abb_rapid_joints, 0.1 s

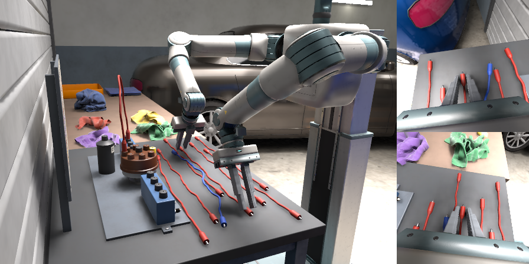R joints 94 23 -127 109 79 -88 -1, 518 -249 24, 0 -54 -84, -100 0 0, 22. L joints 93 30 -127 111 76 -89 -5, 520 301 25, -1 54 -84, 100 1 0, 22. Torso joints 740. Base. Camera 964 982 471, -38 -88 -28, -92 39 2
T_ROB_R: MoveAbsJ [93.6,22.7,-127.4,109.5,79.4,-88.0,-0.7], vmax, fine, tool0;
T_ROB_R: g_MoveTo 22.0;
T_ROB_L: MoveAbsJ [93.5,29.8,-127.5,111.1,75.6,-88.6,-4.5], vmax, fine, tool0;
T_ROB_L: g_MoveTo 22.0;
Set_torso [740.0];
Set_base [0.0,0.0,0.0];

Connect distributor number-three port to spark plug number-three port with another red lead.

T_ROB_R: MoveAbsJ [93.0,22.9,-127.5,109.3,78.7,-88.0,-0.6], vmax, fine, tool0;
T_ROB_L: MoveAbsJ [91.8,30.5,-126.0,110.8,74.2,-89.9,-4.7], vmax, fine, tool0;
Set_torso [737.0];
Set_base [0.0,0.1,0.0];
